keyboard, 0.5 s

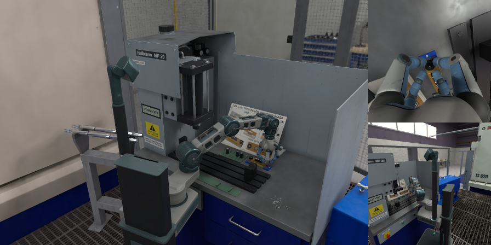R 472 990 1559, -1 100 0, -95 0 32, 28, tips 0 -24 157, 23 0 157, 0 23 157, -23 0 158. Base. Camera 1034, -2 42 91, 100 4 0

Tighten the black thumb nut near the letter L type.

> a1 f8 q3
